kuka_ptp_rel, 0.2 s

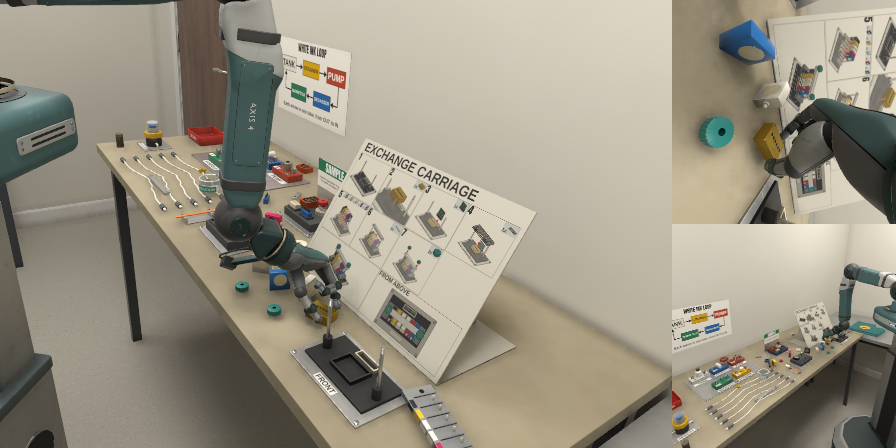R joints 67 73 113 -54 -48, 240 -454 19, -28 -48 -83, 87 -50 0, 24, tips 15 19 125, 15 73 126, 7 44 74. Torso joints 836. Base. Camera -520 -528 541, 90 8 -42, 12 -99 7

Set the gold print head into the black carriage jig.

PTP_REL {A1 0.03, A2 0.32, A3 -0.38, A4 0.08, A5 -0.01}
GRIP(16.9)
SET_thumb({thumb_x 0.1, thumb_y 3.0, thumb_z 0.0})
SET_index({index_x 0.0, index_y -3.4, index_z 0.0})
